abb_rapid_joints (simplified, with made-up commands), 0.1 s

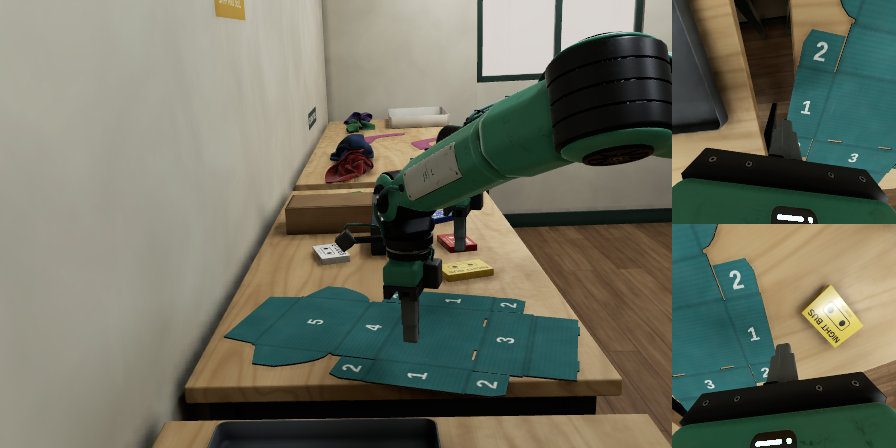R joints 88 36 -99 96 87 -80 61, 609 -165 900, 0 0 -100, -2 -100 0, 0. L joints 104 43 -123 96 99 -66 47, 612 270 898, -1 -1 -100, -2 -100 1, 0. Torso joints 629. Base. Camera 403 1151 1316, 33 -91 -26, -94 -32 -5
T_ROB_R: MoveAbsJ [88.2,36.3,-99.0,95.8,87.4,-79.9,61.1], v10, fine, tool0;
T_ROB_R: g_MoveTo 0.0;
T_ROB_L: MoveAbsJ [104.4,43.2,-122.9,96.1,99.2,-66.2,46.6], v10, fine, tool0;
T_ROB_L: g_MoveTo 0.0;
Set_torso [629.4];
Set_base [0.0,0.0,0.0];

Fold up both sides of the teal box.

T_ROB_R: MoveAbsJ [87.5,36.0,-99.2,95.3,86.7,-79.2,61.0], v150, fine, tool0;
T_ROB_L: MoveAbsJ [103.6,42.6,-123.0,95.4,98.7,-65.1,46.9], v150, fine, tool0;
Set_base [0.1,-0.1,0.0];
